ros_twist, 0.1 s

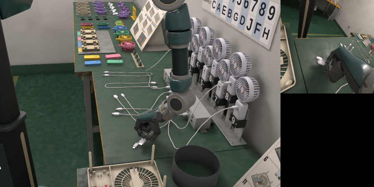R 35 -472 824, -7 3 -100, 42 91 0, 0, tips 18 38 106, 20 52 108, 6 43 70, -10 41 62, -21 40 56. Base. Camera -738 -602 1470, 85 17 -51, 22 -97 4

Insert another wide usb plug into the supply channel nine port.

twist: {linear: {x: 0.082, y: -0.059, z: 0.003}, angular: {x: 0.01, y: -0.02, z: 1.37}}
gripper: {position: 0.000}
thumb: {thumb_x: 0.000, thumb_y: 0.000, thumb_z: 0.000}
index: {index_x: 0.000, index_y: 0.000, index_z: 0.000}
middle: {middle_x: 0.000, middle_y: 0.000, middle_z: 0.000}
ring: {ring_x: 0.000, ring_y: 0.000, ring_z: 0.000}
little: {little_x: 0.000, little_y: 0.000, little_z: 0.000}
cmd_vel: {linear: {x: 0.000, y: 0.000}, angular: {z: 0.00}}
